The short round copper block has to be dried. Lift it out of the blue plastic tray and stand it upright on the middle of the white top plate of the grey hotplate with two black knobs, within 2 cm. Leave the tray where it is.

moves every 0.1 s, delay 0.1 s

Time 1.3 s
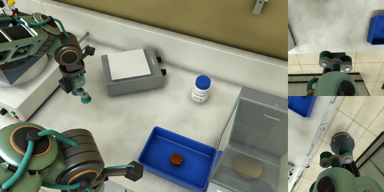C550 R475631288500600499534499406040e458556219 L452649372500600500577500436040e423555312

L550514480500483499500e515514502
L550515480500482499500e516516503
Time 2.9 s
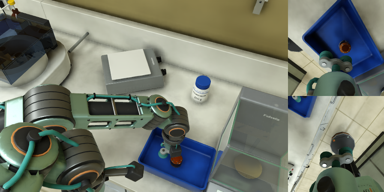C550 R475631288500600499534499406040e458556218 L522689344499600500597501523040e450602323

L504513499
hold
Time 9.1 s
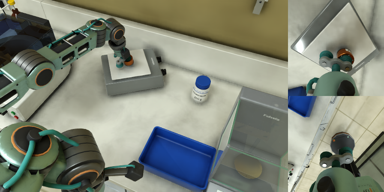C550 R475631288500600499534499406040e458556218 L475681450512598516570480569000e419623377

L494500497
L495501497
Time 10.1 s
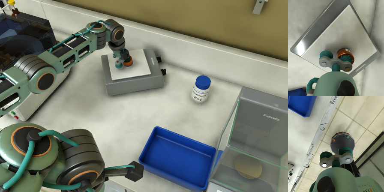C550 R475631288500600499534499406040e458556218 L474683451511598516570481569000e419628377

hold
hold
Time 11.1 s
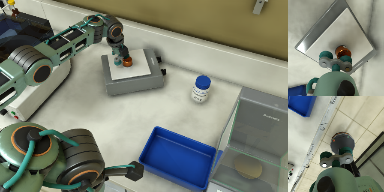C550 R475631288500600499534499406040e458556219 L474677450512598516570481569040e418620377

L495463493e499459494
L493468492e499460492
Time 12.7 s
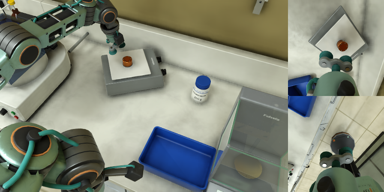C550 R475631288500600499534499406040e458556219 L471660446511598516570481569040e417599373

done
